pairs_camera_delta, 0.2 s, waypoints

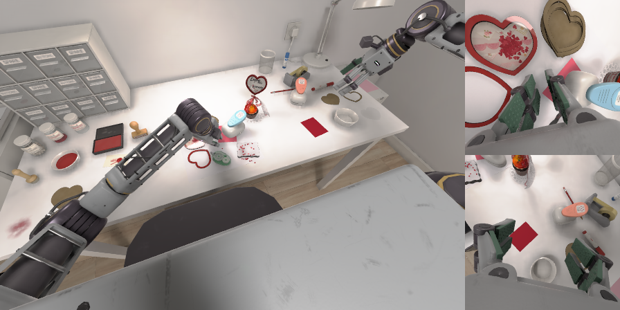R 406 -270 633, -40 28 87, 53 -71 47, 100. L -74 -65 699, 14 19 97, 36 -92 12, 22. Camera 573, 0 -55 -83

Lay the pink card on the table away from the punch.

R: position x=+0 y=+0 z=+0 | L: position x=+2 y=-4 z=+2
